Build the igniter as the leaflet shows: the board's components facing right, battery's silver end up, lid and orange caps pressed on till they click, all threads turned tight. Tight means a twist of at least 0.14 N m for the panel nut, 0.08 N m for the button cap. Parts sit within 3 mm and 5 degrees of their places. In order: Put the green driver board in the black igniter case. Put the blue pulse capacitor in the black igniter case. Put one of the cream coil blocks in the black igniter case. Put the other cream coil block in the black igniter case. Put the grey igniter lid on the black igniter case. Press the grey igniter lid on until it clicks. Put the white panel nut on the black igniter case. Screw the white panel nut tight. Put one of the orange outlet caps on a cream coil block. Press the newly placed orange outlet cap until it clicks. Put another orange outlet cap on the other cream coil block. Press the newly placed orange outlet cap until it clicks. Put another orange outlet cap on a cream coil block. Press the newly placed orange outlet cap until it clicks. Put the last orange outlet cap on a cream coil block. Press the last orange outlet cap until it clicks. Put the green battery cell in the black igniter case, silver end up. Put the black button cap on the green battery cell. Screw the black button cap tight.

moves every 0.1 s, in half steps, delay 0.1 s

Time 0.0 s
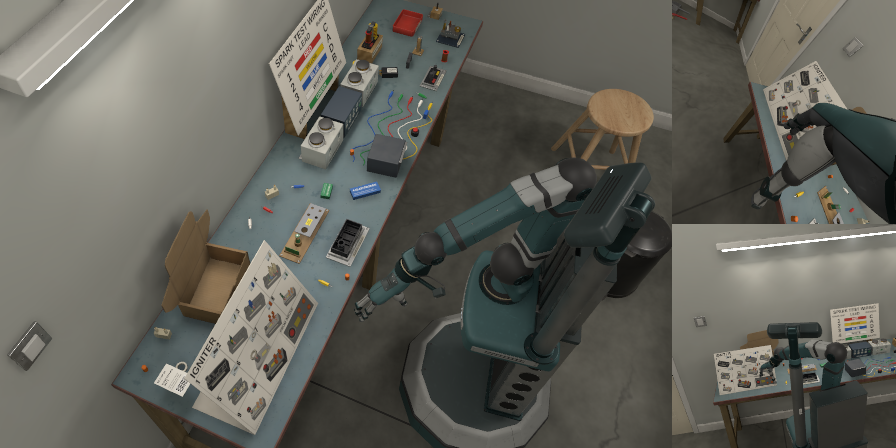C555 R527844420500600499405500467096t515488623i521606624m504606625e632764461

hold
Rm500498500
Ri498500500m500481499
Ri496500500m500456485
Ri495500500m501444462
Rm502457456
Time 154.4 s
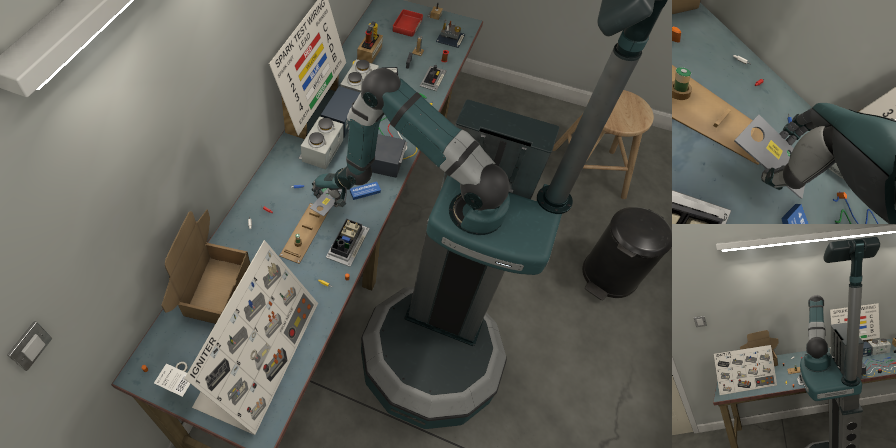C555 R491887538503600505416499554051t515513624i521579625m504579625e524747517

R542486410500488500500
R542488410497488499500
R540490411497486499500
R536494417500486500500
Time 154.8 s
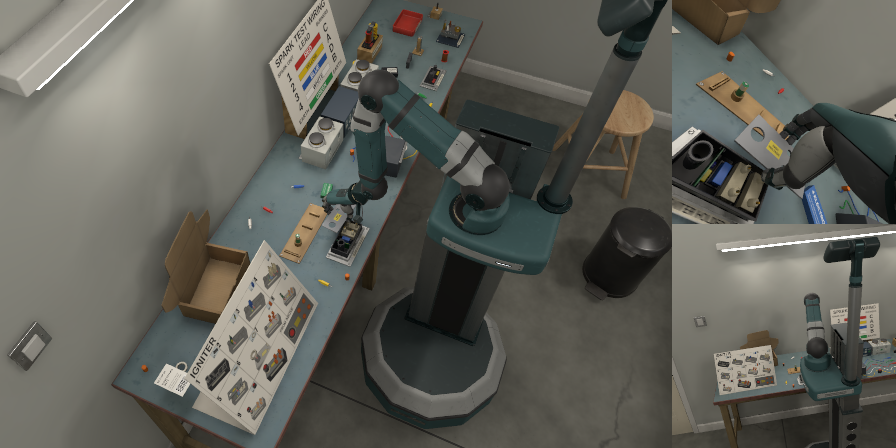C555 R500884519502600505411500546051t515513624i521579625m504579625e521743510

R527506438500488500500
R517518461t499514498
R506514483
R501506493499498498500
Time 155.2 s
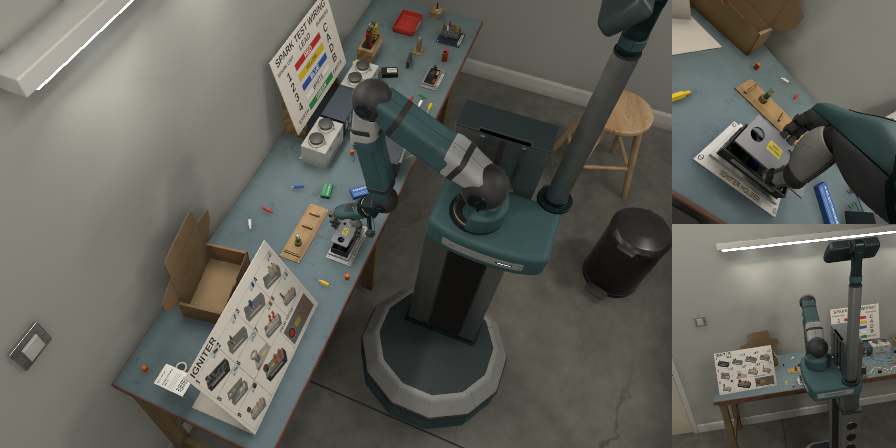C555 R505886510502600505409500541051t514513624i521579625m504579625e518746507

hold
R499500498500500500500
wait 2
R498500501
R498502501
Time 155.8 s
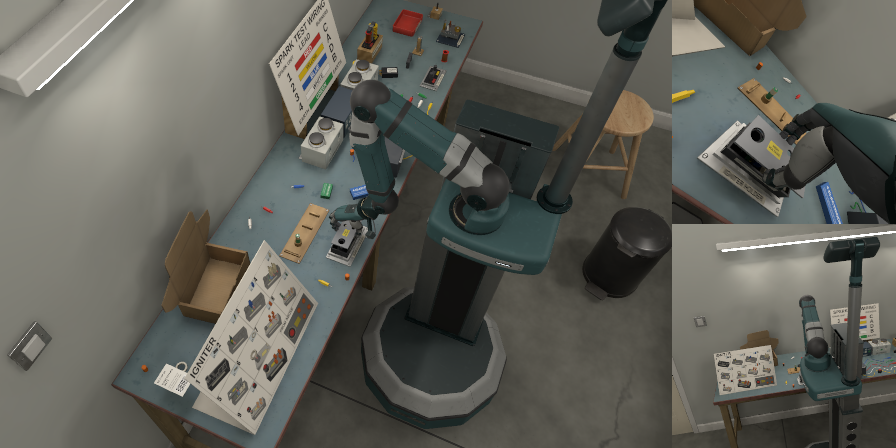C555 R505886510502600505409500541051t514513624i521579625m504579625e517747506

R498506501
R498506501
R500506500
R500506500t502514499
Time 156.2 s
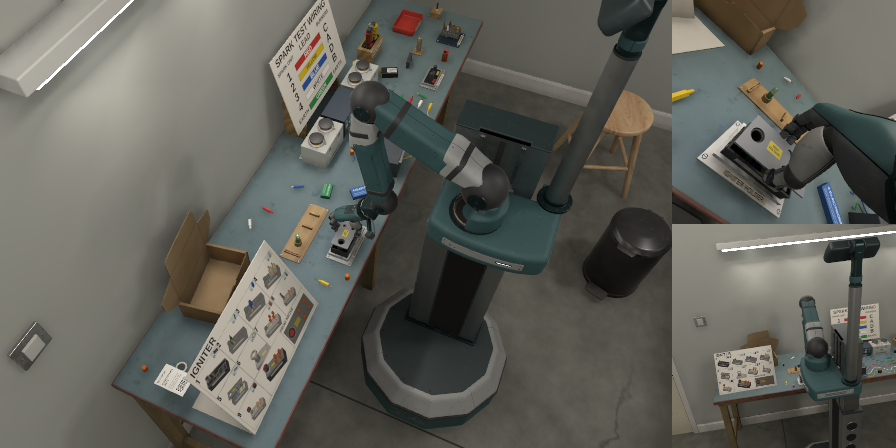C555 R504887510502600505409500541051t514513624i521579625m504579625e517748507

hold
hold
hold
R502506499
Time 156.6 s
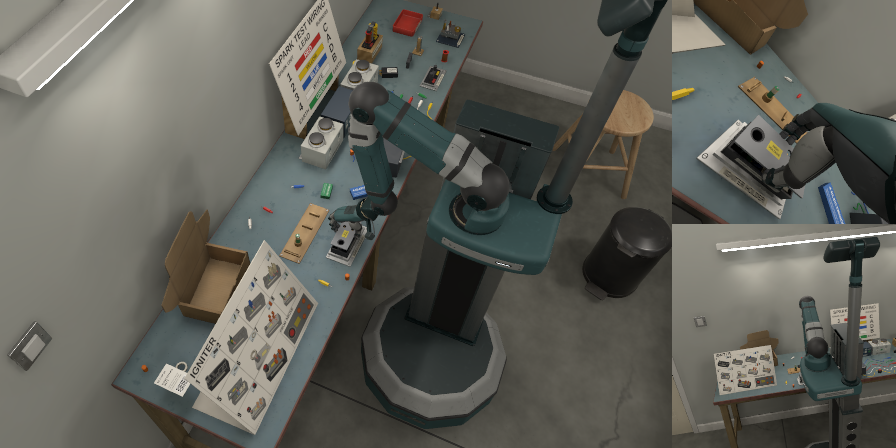C555 R504888510502600505409500541051t515513624i521579625m504579625e517748507

R500512500
R500514500
R500512500
hold
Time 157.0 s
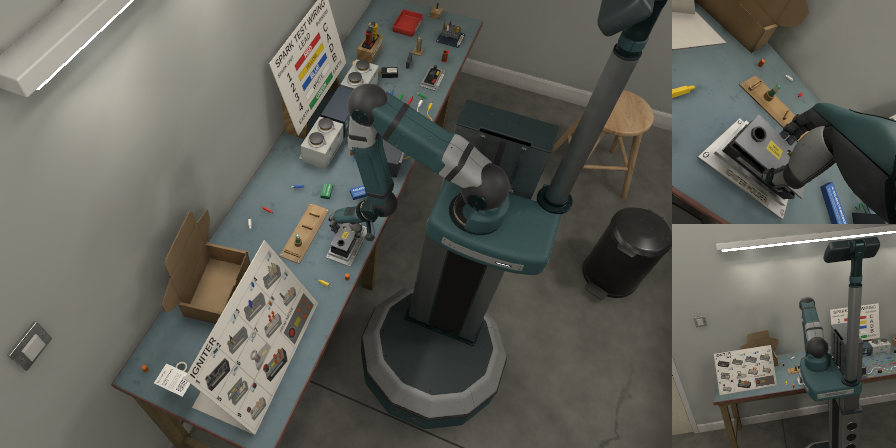C555 R504890510502600505409500541051t515513624i521579625m504579625e516751507

R500502500
hold
hold
R500506500t501517498i500489499
R500512500t501520497i500487498m500493499
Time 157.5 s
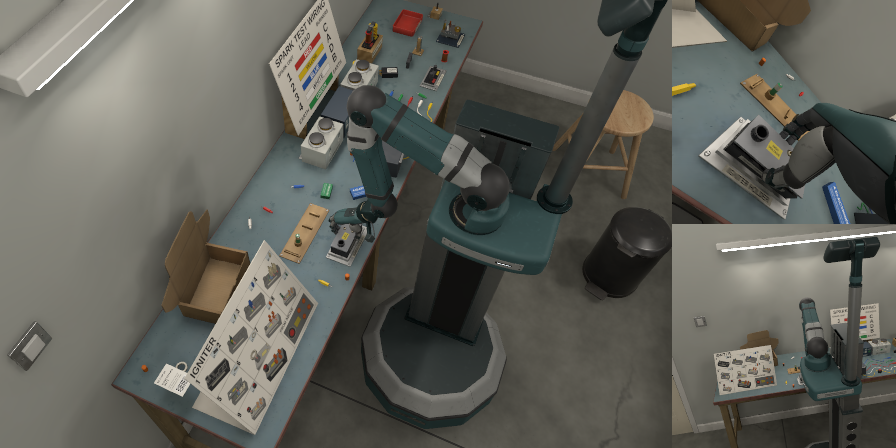C555 R504891510502600505409500541051t515513624i521579625m504579625e515752507

R500510500t501521497
Rt501516498i500490499m500495499
Rt500505500i500497500m500498500
Rt500499500i500501500m500501500
Rt500497500i500503500m500504500
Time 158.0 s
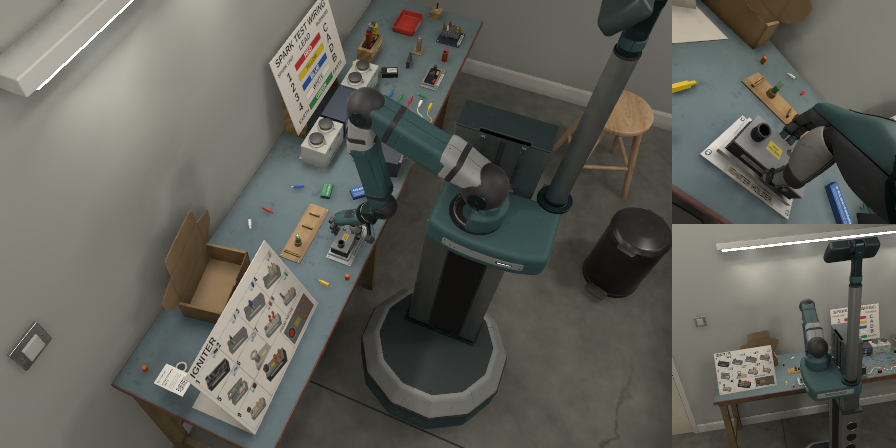C555 R504893510502600505409500541053t515512625i521579626m504580625e515753508

Rt500495500i500505500m500506500
Rt500493500i500509500m500508500
Rt500496500i500506500m500505500
hold
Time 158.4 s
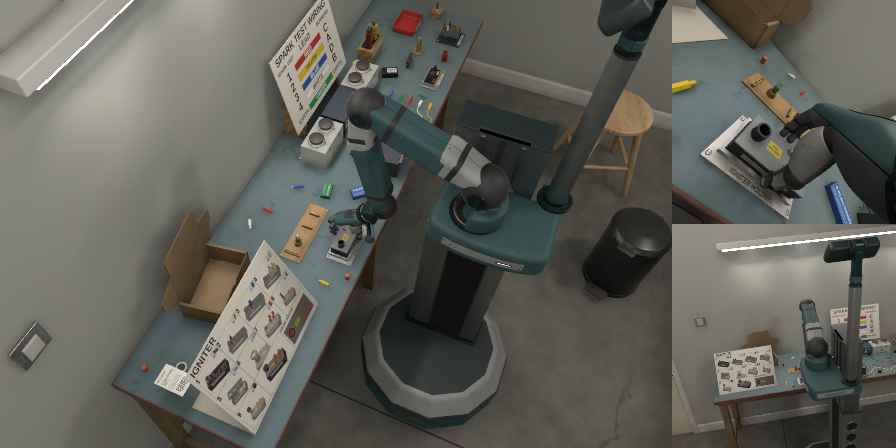C555 R504893510502600505409500541066t515506625i521587626m504587625e515753508

R500498500
R499488498
R499480498
R497482493498500501500
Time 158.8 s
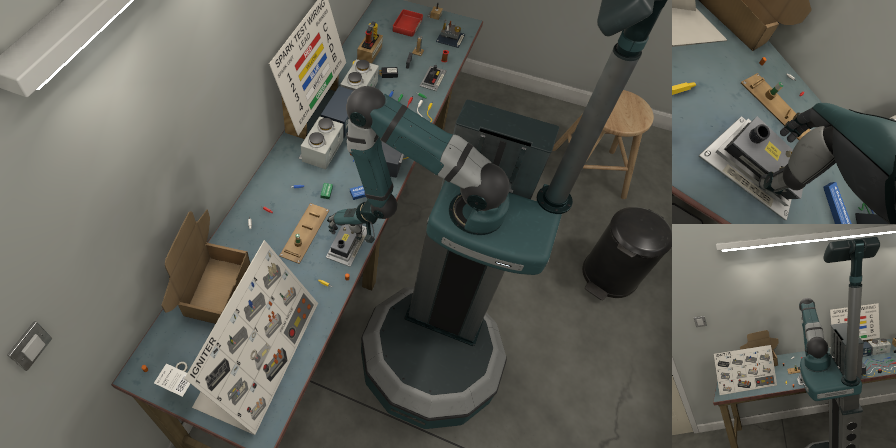C555 R504890510502600505409500540067t515506625i521588626m504587625e516751507

R493490488496500501500
hold
hold
hold
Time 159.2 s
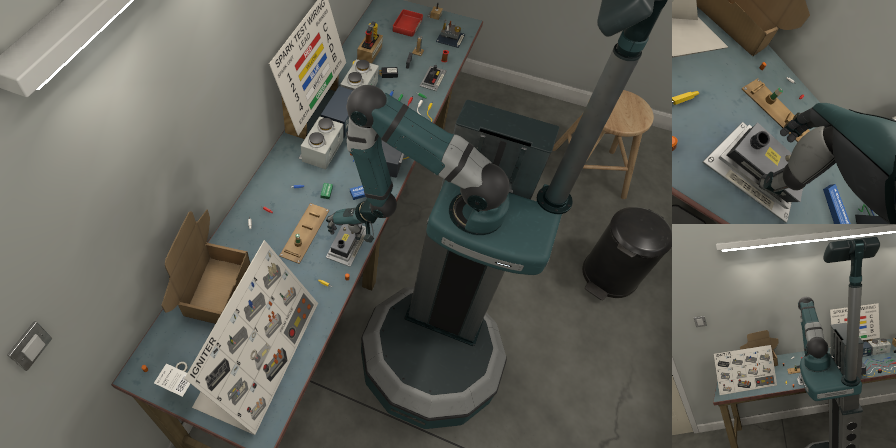C555 R503889508502600503409500541067t515506625i521588626m504587625e515750506

Rt500512500i500489500m500488500
hold
Rt500511500i500489500m500488500
Rt500509500
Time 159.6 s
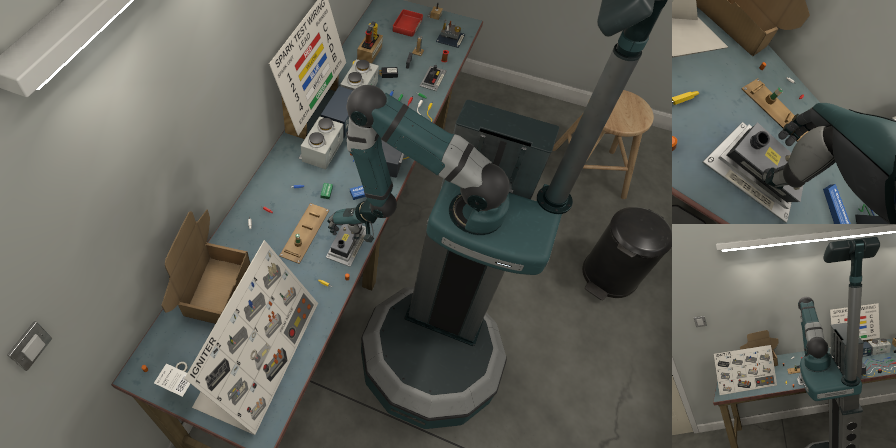C555 R503889508502600503409500541045t515516625i521577626m504576625e515750506

Rt500503500i500495500m500495500
Rt500503500i500496500
Rm500498500
Rt501508498i500494499m500497499
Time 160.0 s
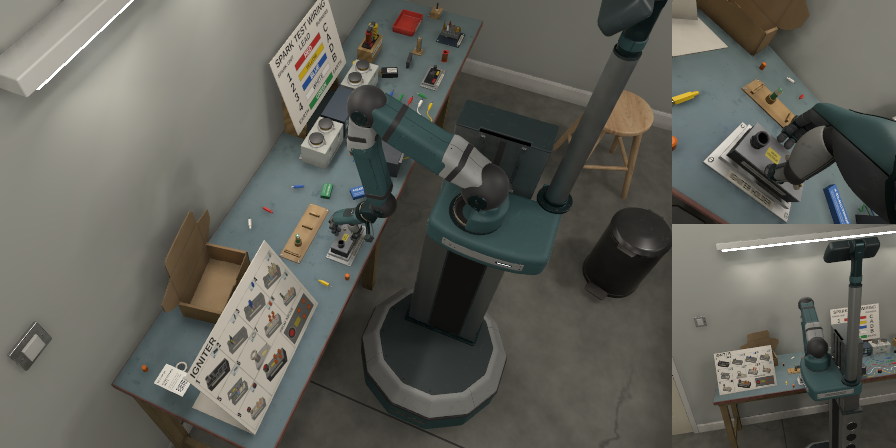C555 R503889508502600503409500541036t515521625i521572626m504571625e515750506

R500502500t500502500i500499500m500499500
R500510500m500501500
R500514500m500501500
R502514499m500501500
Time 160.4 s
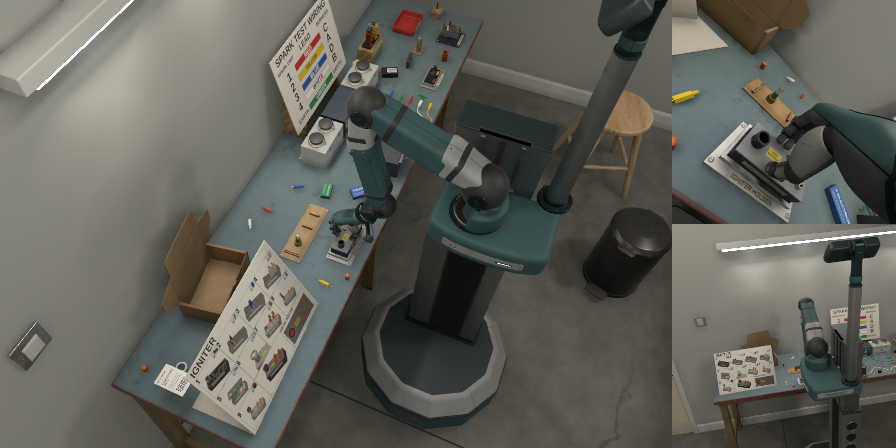C555 R503890508501600503409500541032t515524624i521569625m504571625e515751506

R502516499t500498500i500502500
R500520500
Ri500503500
R502520499
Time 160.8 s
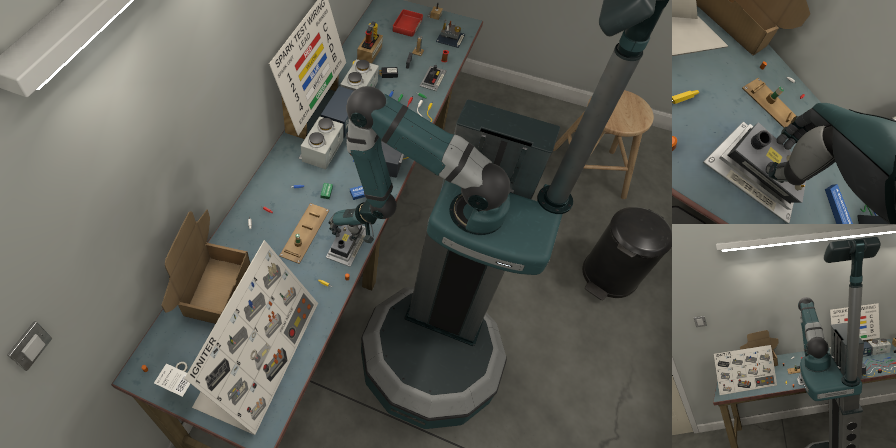C555 R503890508501600503409500541032t514523624i521570624m504571625e515751506

Rt501498501i501504501
hold
Rt501501500i501502501
Rt501505500i500499501m500498500
Rt501506499i500498500
R502508499
R502486499
R503462501t501502500
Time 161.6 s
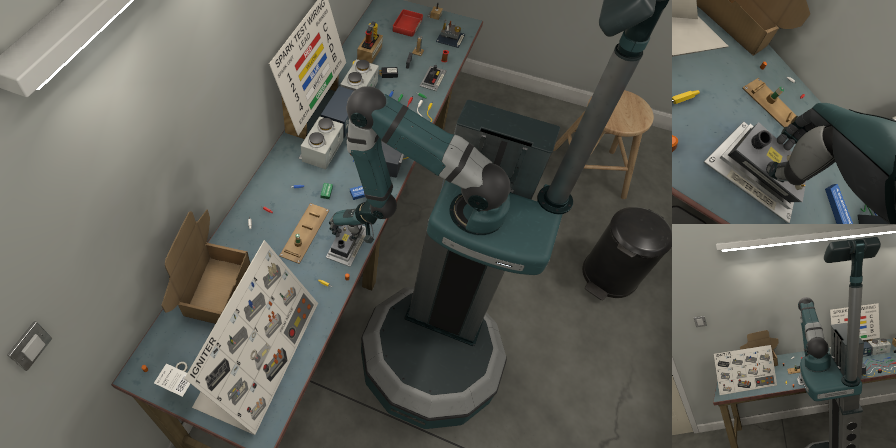C555 R503890508501600503409500541027t515528623i521569625m504570625e515750505

R503444501t500494501i500503501m500502500
R502454499
R500480500
R498496501
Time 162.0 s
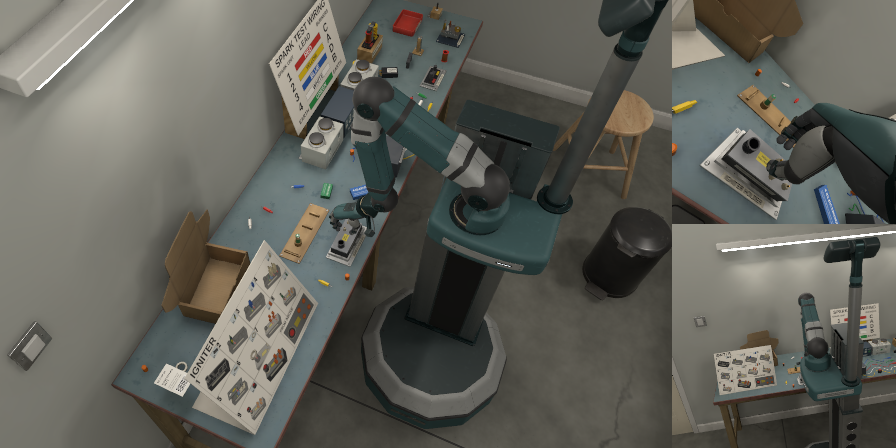C555 R503881508501600503409500541032t515524624i521571625m504571625e519741504

hold
hold
Rt500499501i500502501m500499500
Rt500492502i499510502m500492496
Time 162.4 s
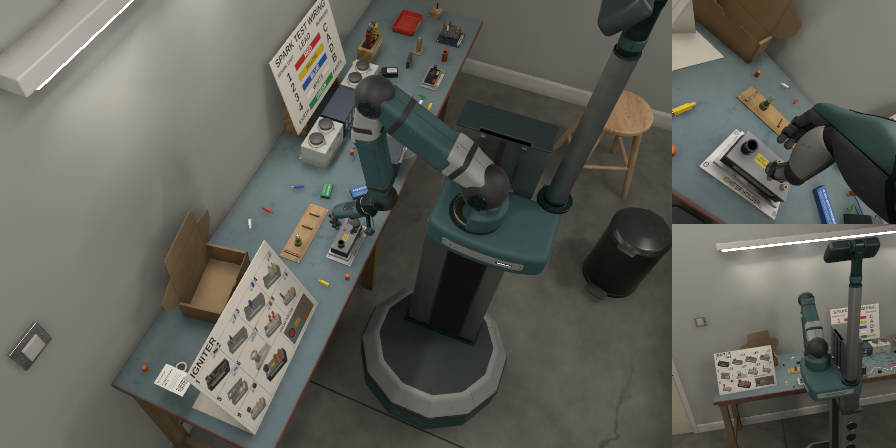C555 R503881508501600503409500541034t515522624i521571626m504571625e519741504

Rt500483502i497519501m501478479
Rt500473499i495528498m502473459
Rt501476498i496525496m501481459
Rt501482498m501493475
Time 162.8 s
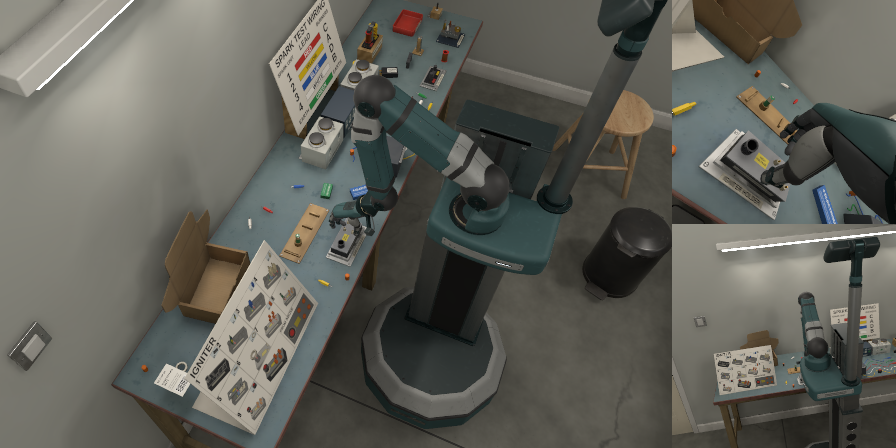C555 R503881508501600503409500541053t515502626i517595626m505545595e519741504

Rt500490498m501499490
Rm500500495
Rm500501496
Rm500501497
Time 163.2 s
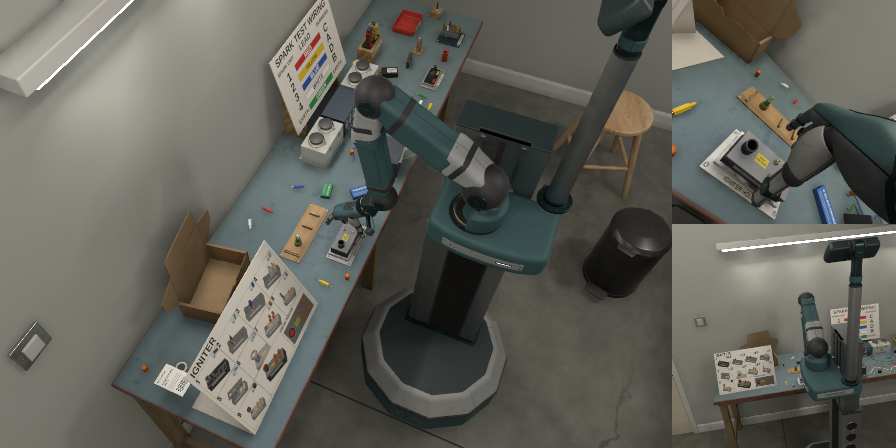C555 R503881508501600503409500541071t515489623i516606624m506543577e519741504

R498490501t500515501i499484500
R496472501t500516499i499482497
R495450504t500515497i500484494
R493432505t500510492i501486484
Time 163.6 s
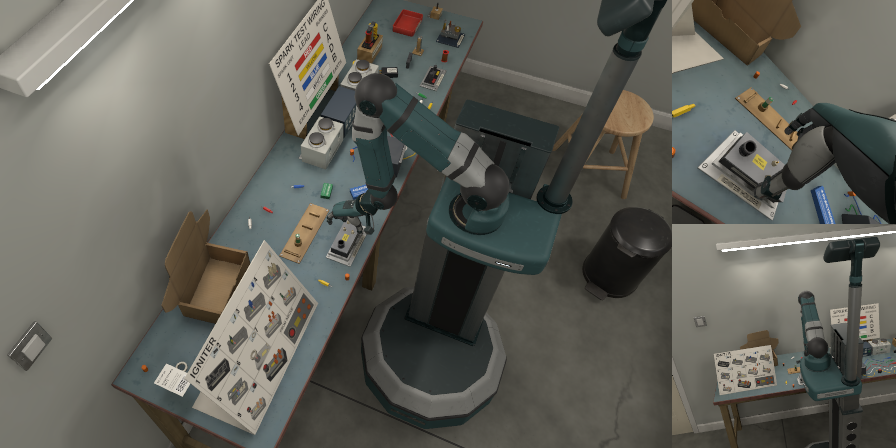C555 R503877508502600503409500541049t515502624i515589622m506544575e523734502

R491422506t501512484i501488486
R489420504t501511486i500496493
R491426504t499504491i500497497
R493440503t499503496
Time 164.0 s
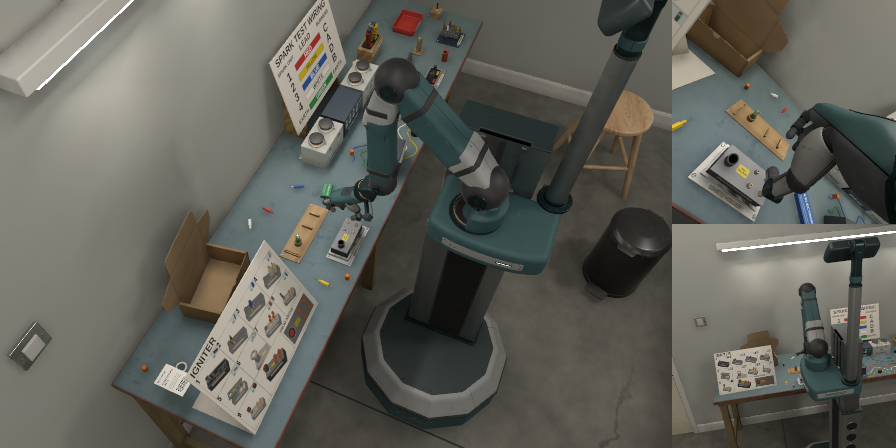C555 R501860509501600503409500541030t516516608i516578609m506544575e535718496

R497458503t499500501i500499499
R498480501t501505499i501496499m500500498
R498496501t501502500i500499500m500500499
Rt501501499i500500499m500499500
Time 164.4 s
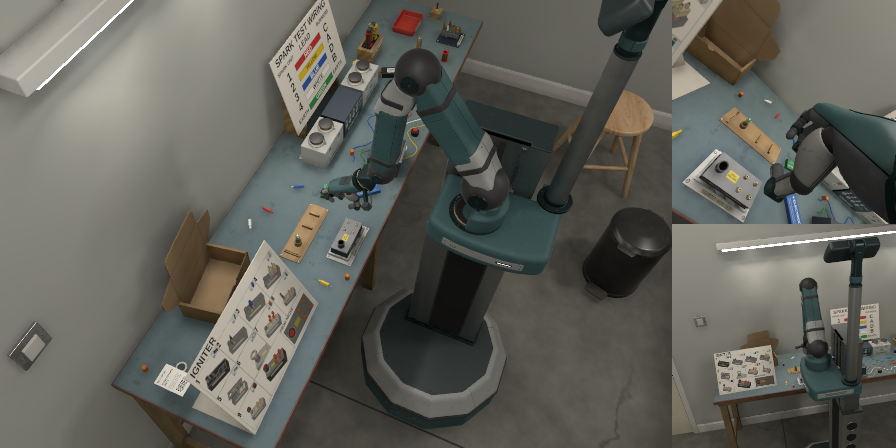C555 R500853509501600503409500541026t516518607i516574607m506544574e540713493

Ri500502500m500500501
hold
hold
B507500502
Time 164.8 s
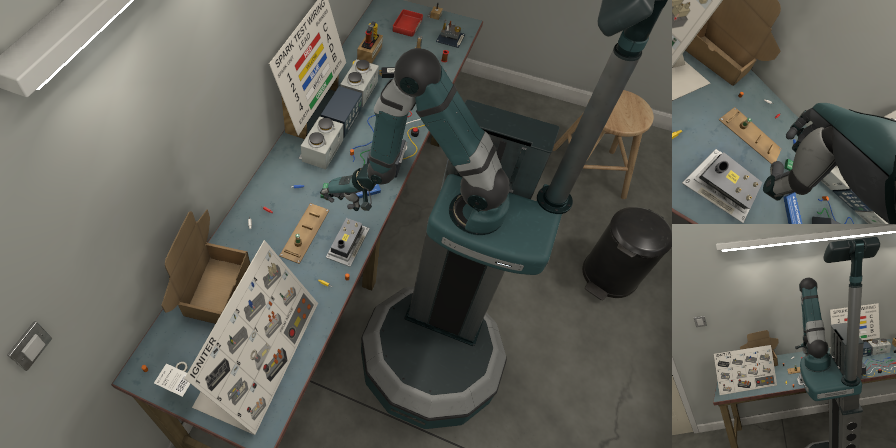C555 R500853509502600503409500541026t516518607i517576607m506544574e540714493

B520500507
B535500513
B547501518
B555501521
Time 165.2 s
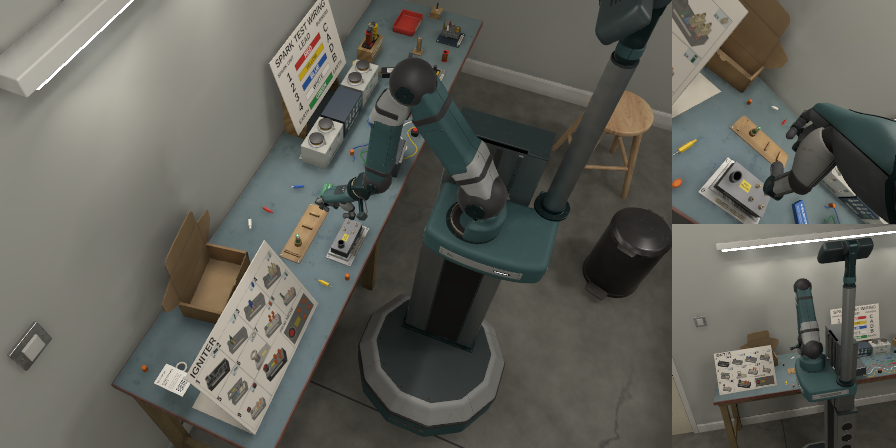C555 R494853494501600503407500538026t516518607i517576607m506544574e535714479

B559501522
B559501521
B554501520
B544501517
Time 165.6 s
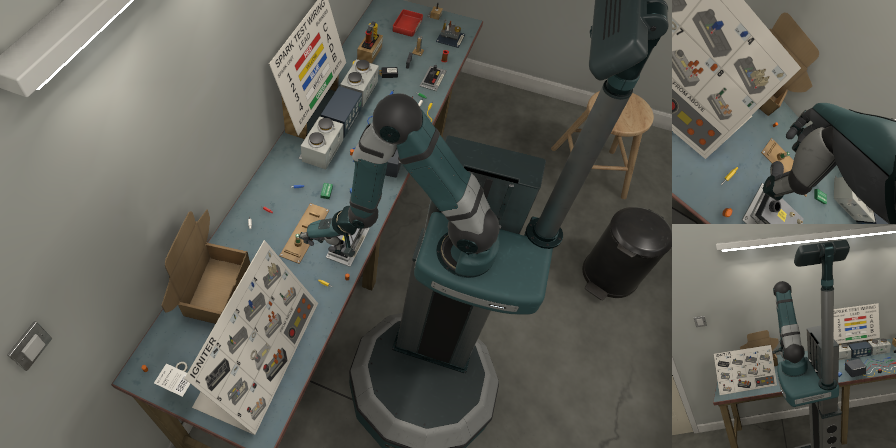C555 R484853465501600504405500532026t516518607i517576607m506544574e526714453

B532501512
B517500505
B506500497
B505500489
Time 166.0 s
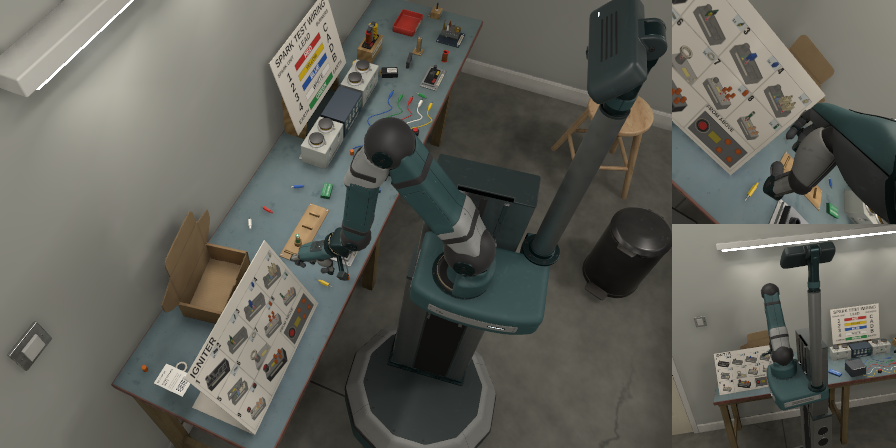C555 R481853455501600504405500530026t516518607i517576607m506544574e523714443

B510500479
B516500469
R499500496 B521499459
R501500502 B526499450
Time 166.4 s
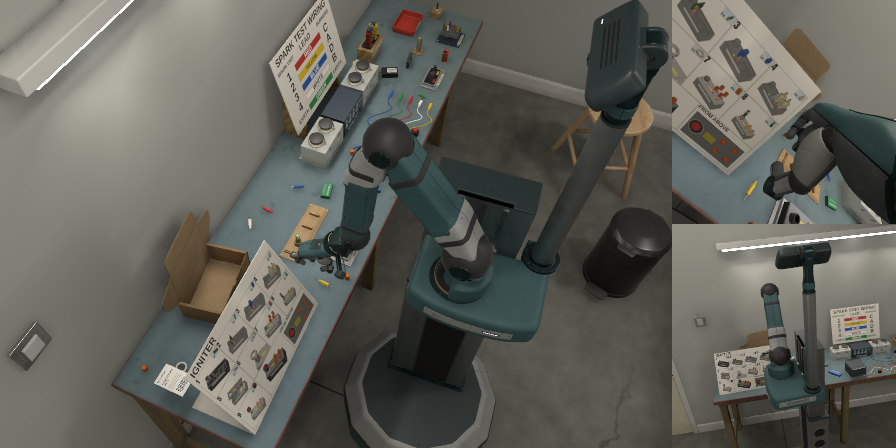C555 R481853457501600503407500538026t516518607i517576607m506544574e521714442

B530499443
R500500500500500500500 B534498435
B537498428
B540497424
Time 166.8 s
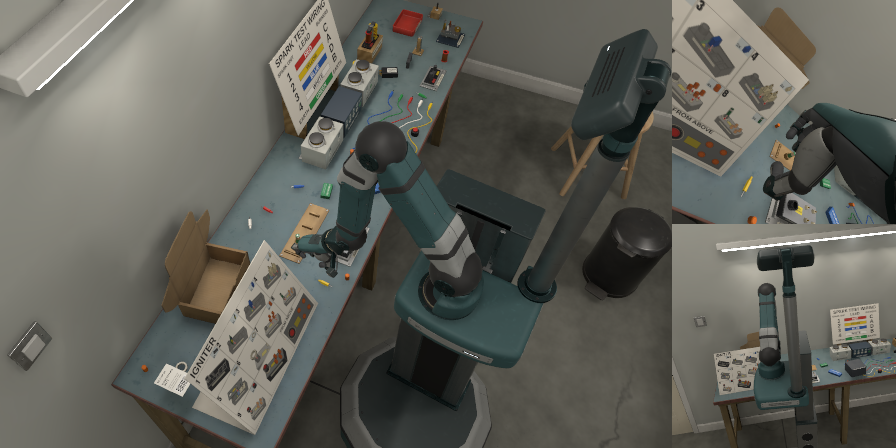C555 R480853462502600503416500555026t516518607i517576607m506544574e517714439

B542497421
B543497420
B543497419
B542497419
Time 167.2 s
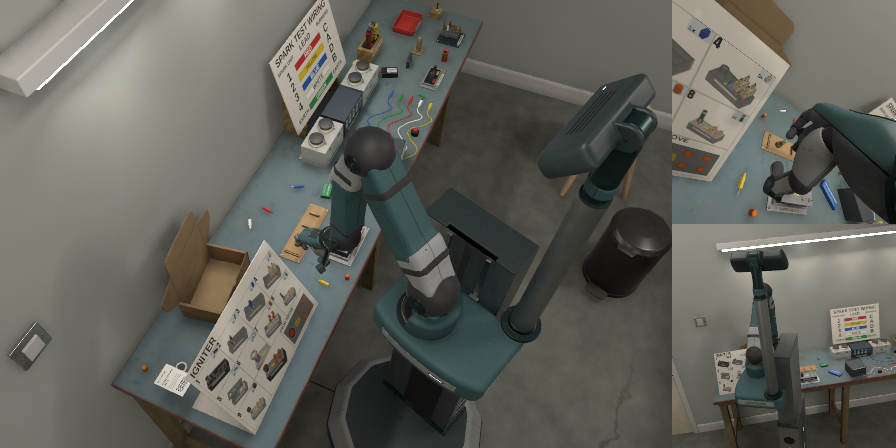C555 R481853467503600503431500573026t516518607i517576607m506544574e511714437

B541497421
B540497425
B538497429
B534498435
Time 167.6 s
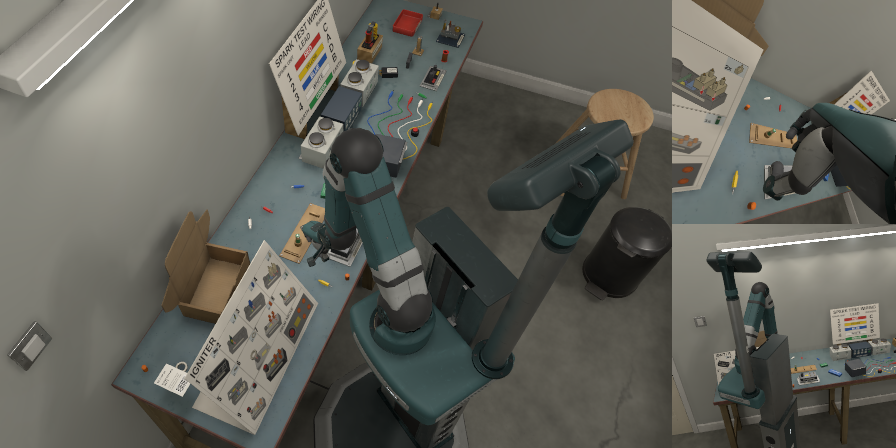C555 R483853472503600502450500587026t516518607i517576607m506544574e505714436

B530498443
B526498451
B522499459
B517499470
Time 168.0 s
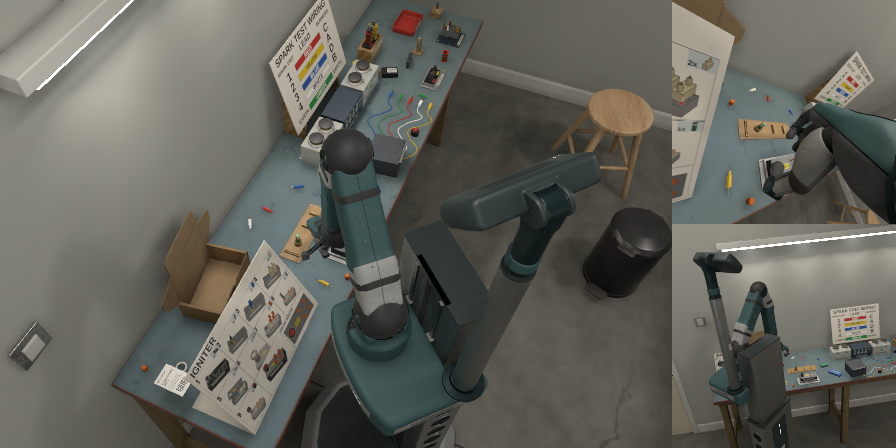C555 R484853476504600501464500593026t516518607i517576607m506544574e501714436

R500500500 B511499479
B506499489
hold
hold
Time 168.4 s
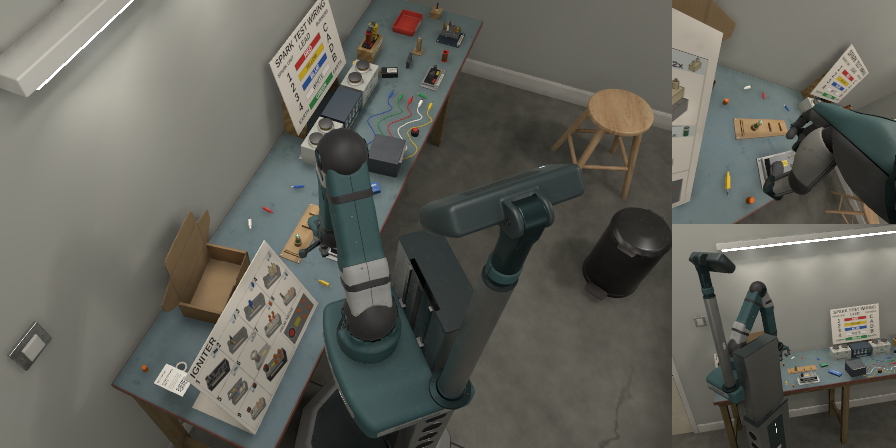C555 R485853476503600501467500594026t516518607i517576607m506544574e500714436

R498498499 B500500500
R487488490492506505500
R469476479485512511500
R455464467477520515500
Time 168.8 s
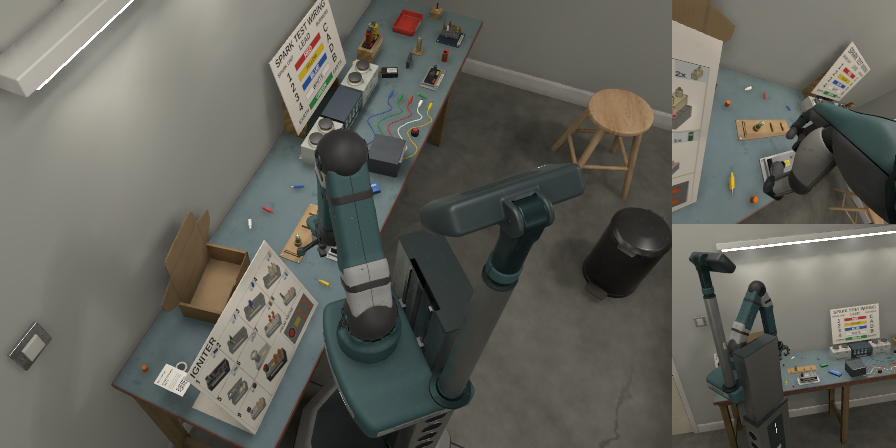C555 R481851474499600496471504596026t516518607i517576607m506544574e499711432

R444456457470524516500
R432450450466528517500
R425446445462532515500
R419446443461534511500
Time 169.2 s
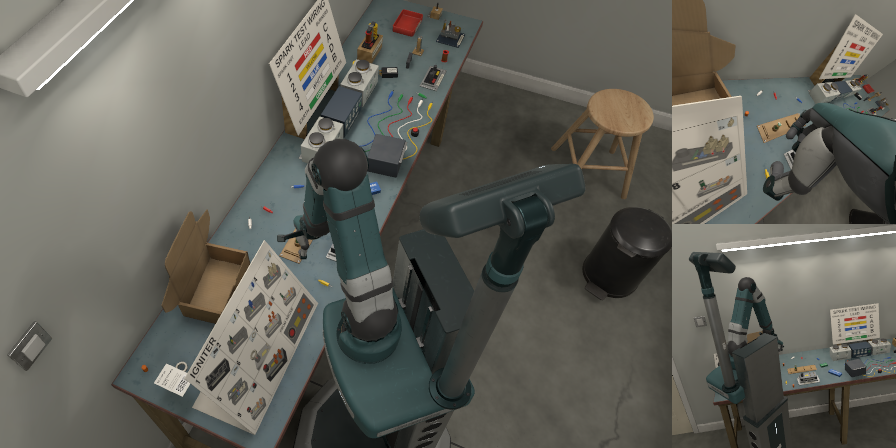C555 R468841463485595474489525596026t516518607i517576607m506544574e499704417

R416452439461536506500
R411462437461538502500
R408470434461540496500
R405482431464542488500
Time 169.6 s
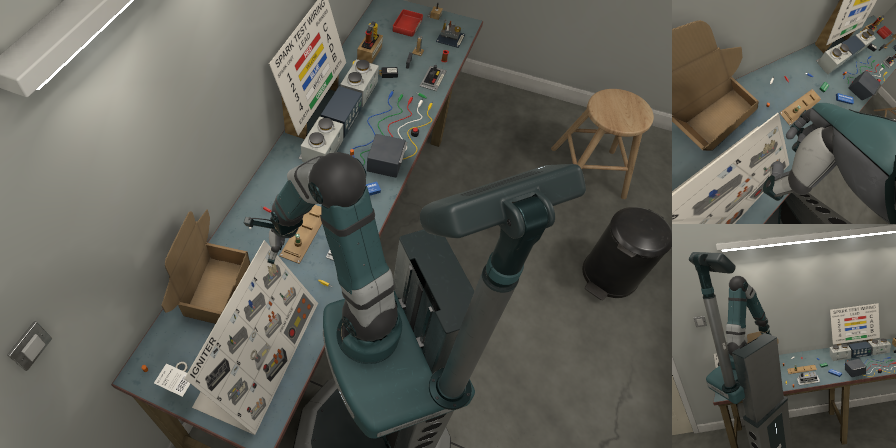C555 R450832450473585455515550585026t516518607i517576607m506544574e496701408

R404490428468542483500
R404496428474542479500
R405500429479544472500
R407512431484544468500
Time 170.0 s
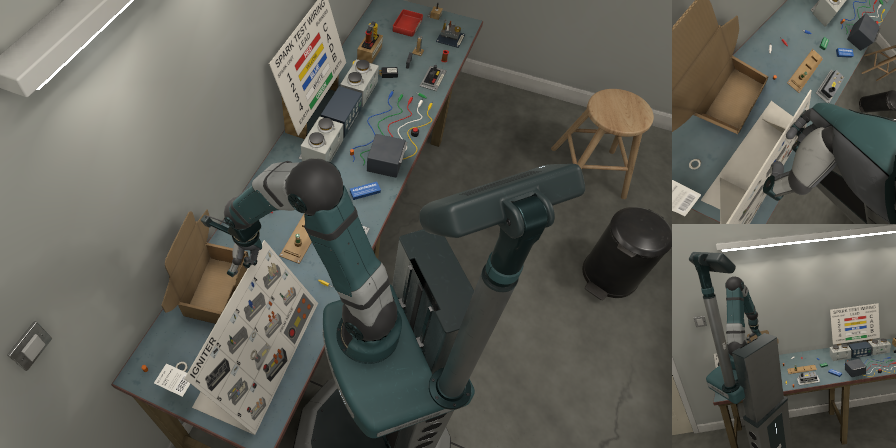C555 R430830435470580448548560564026t516518607i517576607m506544574e484705408

R410524435492542467500
R417544442498540467500
R427564450502536468500
R439582459505532472500
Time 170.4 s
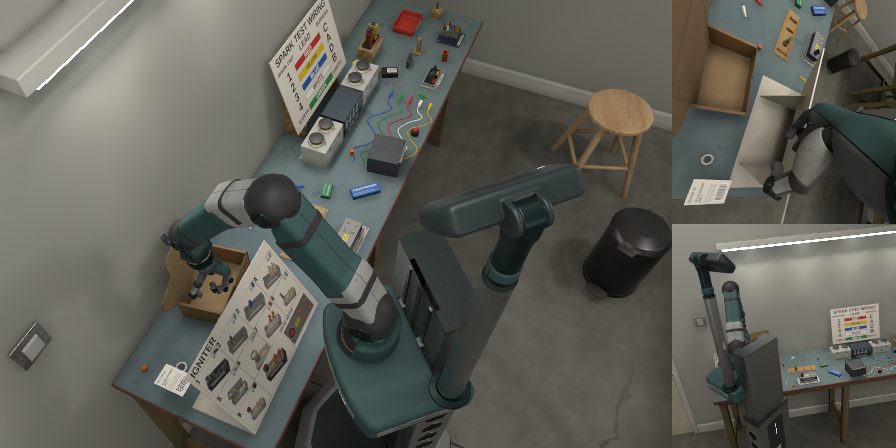C555 R413839421475585454577546544026t516518607i517576607m506544574e463717407

R447592466507526477500
R452598468508524480500
R454598469510522480500
R455598467512522481500
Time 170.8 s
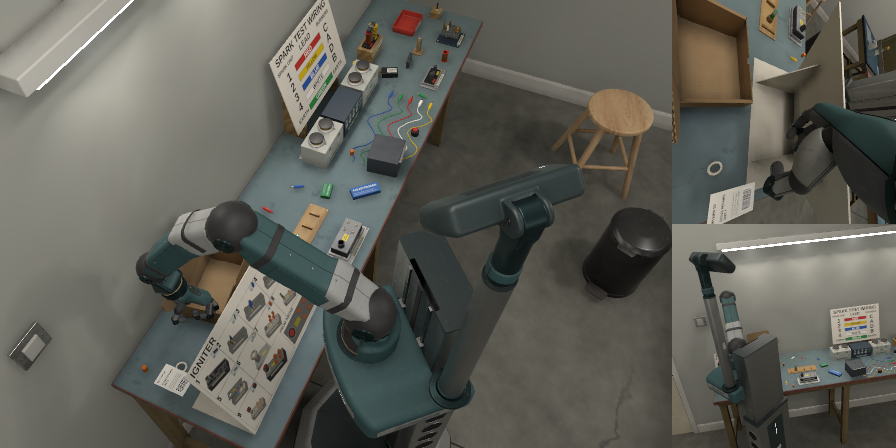C555 R402859414483591463591529530026t516518607i517576607m506544574e444737405

R455598467514522480500
R453600467516522481500
R452598468516522481500
R458590471517520483500
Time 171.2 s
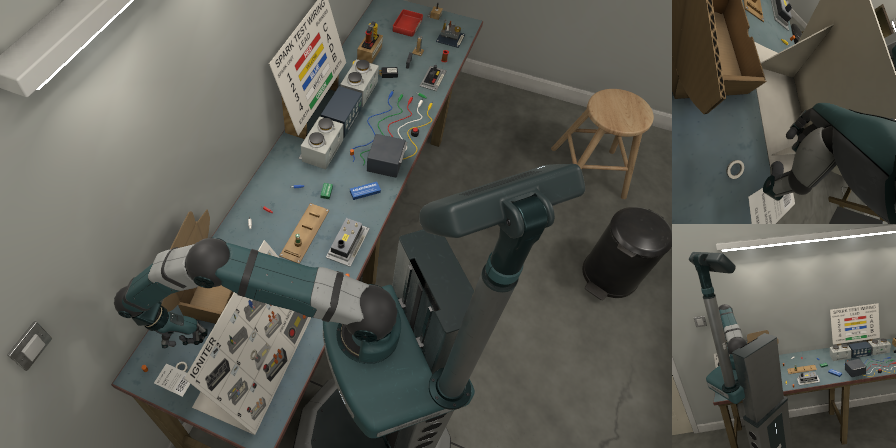C555 R392880407493597476598511517026t516518607i517576607m506544574e432764400

R465580475516516487500
R478564485509510493500
R489548496505506498500
R496526500
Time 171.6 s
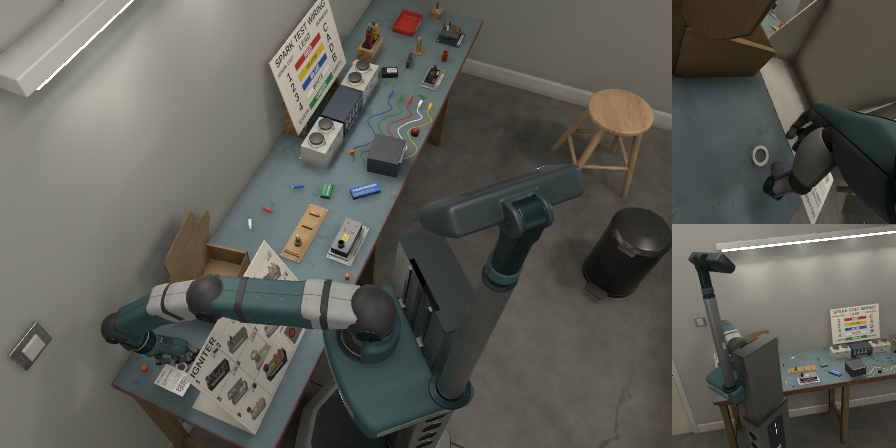C555 R387895403499599484600502509026t516518607i517576607m506544574e430788397

R499508502
hold
R499500502500500500500
R500500500
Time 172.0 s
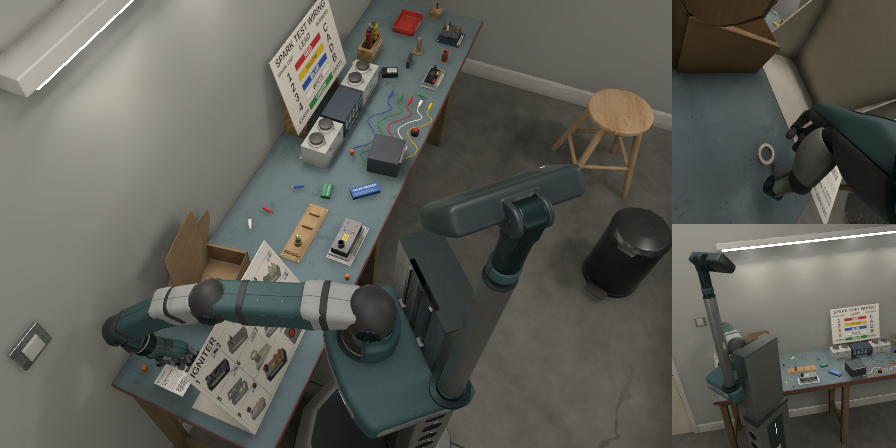C555 R387896403499599485600503509026t516518607i517576607m506544574e430789397

hold
R500502500
R502516501
R504530501
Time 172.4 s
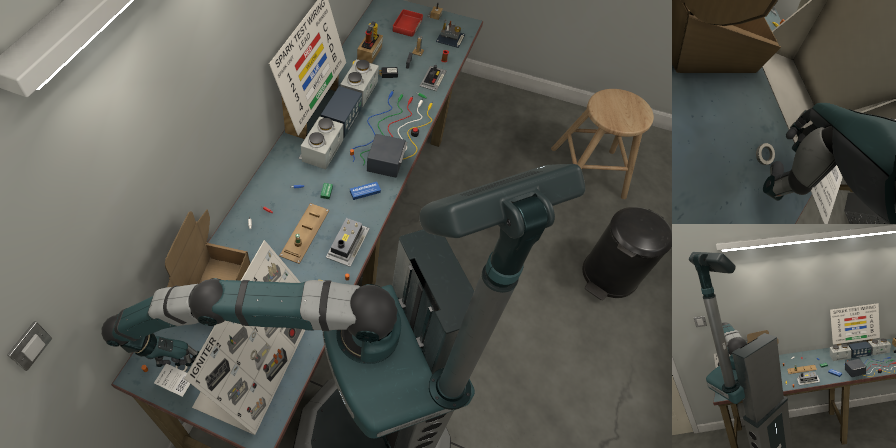C555 R387897403499599485600503509026t516518607i517576607m506544574e430790397

R501536503
R501532503
R502530501
R500526500
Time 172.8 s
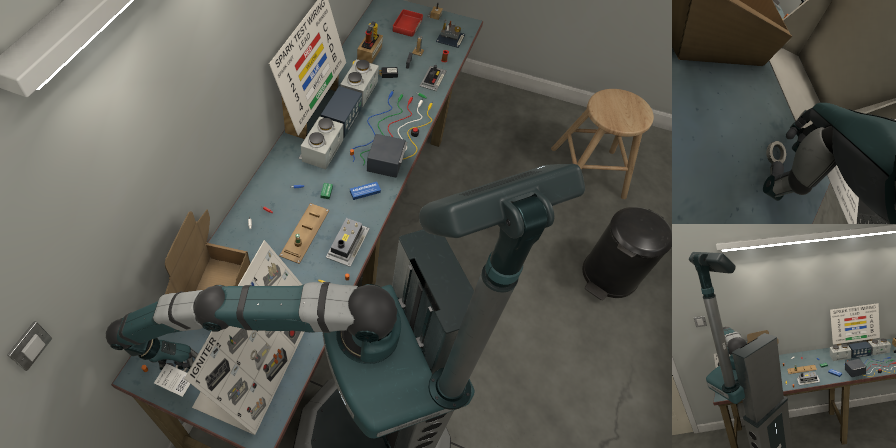C555 R388904404499599484600502509026t516518607i517576607m506544574e431798397

R500516500
hold
hold
Rt500505500i500496502
Ri500496501
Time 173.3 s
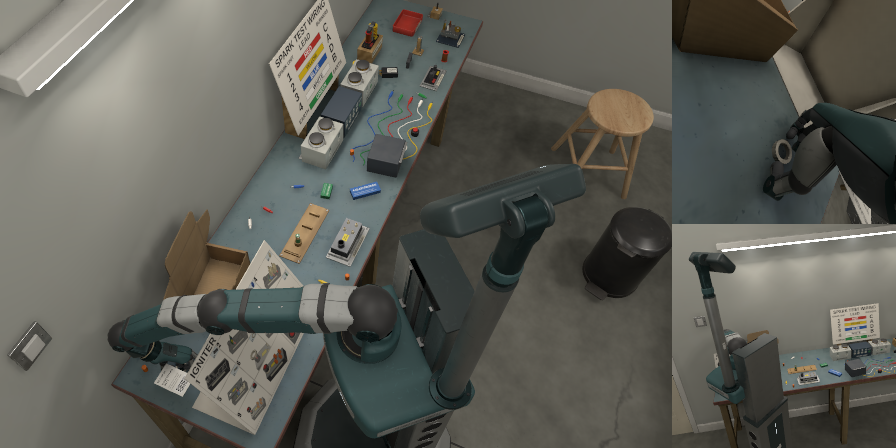C555 R388906403499599484600502509026t516518607i517576606m506544574e432801397

Ri500496501
Ri500496501
Ri500496501
Ri500496501
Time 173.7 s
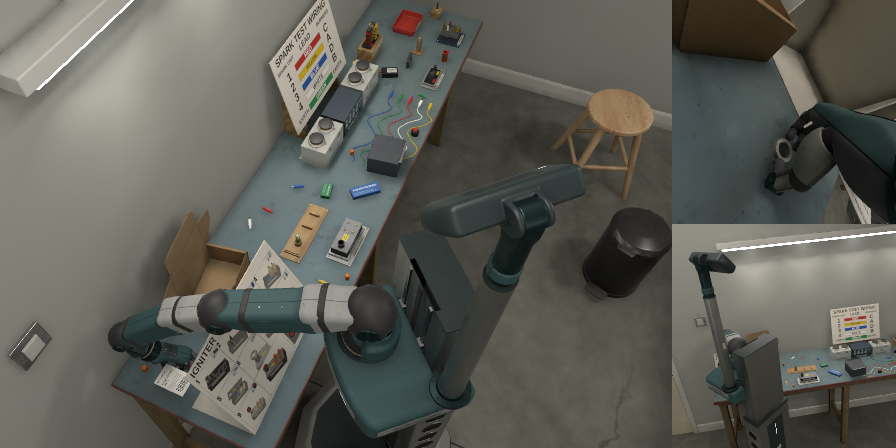C555 R388906403499599484600502509020t516523607i517572607m506544574e432801397

Rt501503500i501495501
hold
Rt501503500i501495501
Rt500499499i500499500
Rt500501499i500497499m500500498
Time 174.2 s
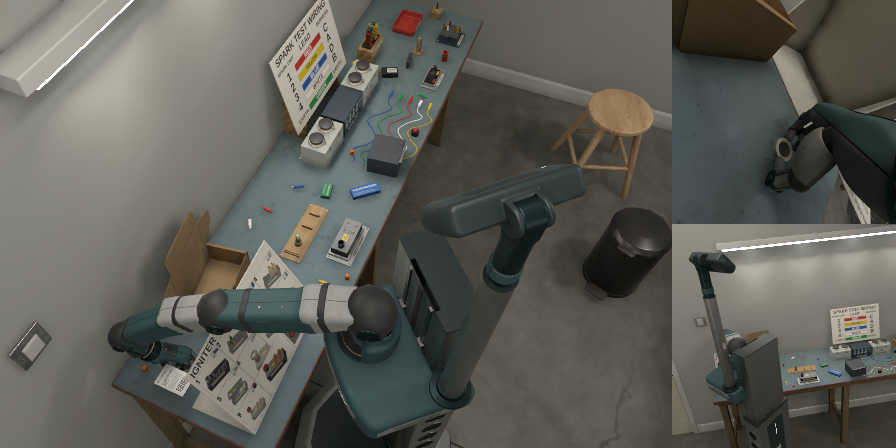C555 R388906403499599484600502508016t517525607i517569607m506544574e432801397

Rm500500497
Rt500503499m500500497
Rt500503499i500497500m500500497
Rm500500497
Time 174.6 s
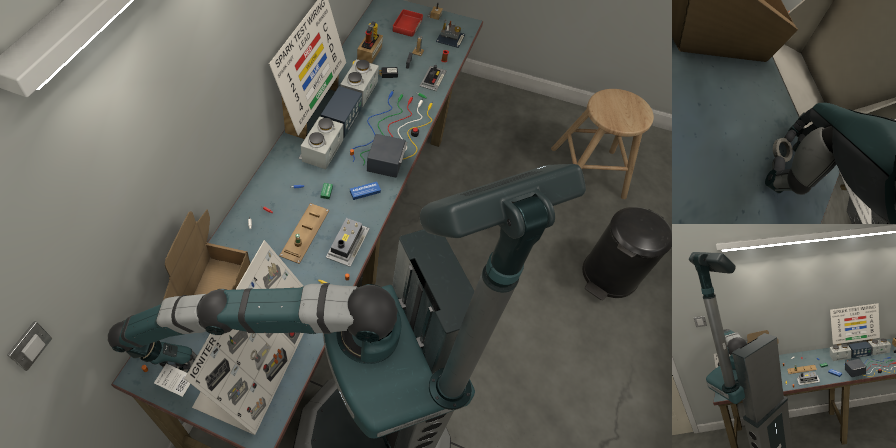C555 R388906403499599484600502509016t517525606i517568606m506544571e432801397

Rm500500497
Rm500500497
Rm500500497
R500494500i500496500m500500497
